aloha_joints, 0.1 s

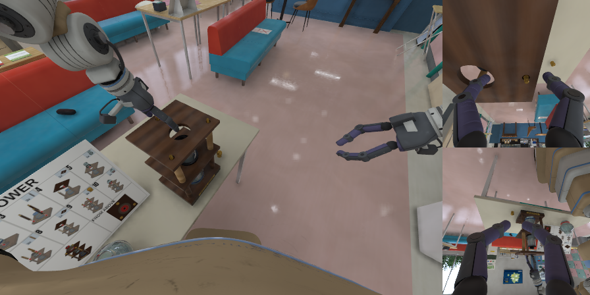R joints 128 76 -118 119 -60 27 -20, 358 -304 300, 18 55 -82, -95 32 0, 19, tips 0 -18 146, 0 18 147. L joints 125 38 -108 119 -68 10 53, 411 204 313, 28 -17 -95, 49 87 -1, 95, tips 0 56 146, 0 -55 147. Torso joints 495. Base. Head 4 54. Camera 94 4 635, 58 4 -81, 7 -100 0
[2.177, 0.661, -1.878, 2.075, -1.185, 0.172, 0.931, 0.75, 0.000, 0.056, 0.146, 0.000, -0.055, 0.147, 2.240, 1.332, -2.053, 2.080, -1.045, 0.467, -0.342, 0.15, 0.000, -0.018, 0.146, 0.000, 0.018, 0.147, 0.495, 0.000, 0.000, 0.000, 0.071, 0.943]

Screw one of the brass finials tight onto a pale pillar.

[2.215, 0.667, -1.861, 2.070, -1.212, 0.219, 0.927, 0.75, 0.000, 0.056, 0.146, 0.000, -0.055, 0.147, 2.240, 1.332, -2.052, 2.081, -1.045, 0.467, -0.342, 0.15, 0.000, -0.018, 0.146, 0.000, 0.017, 0.147, 0.495, 0.000, 0.000, 0.000, 0.070, 0.942]
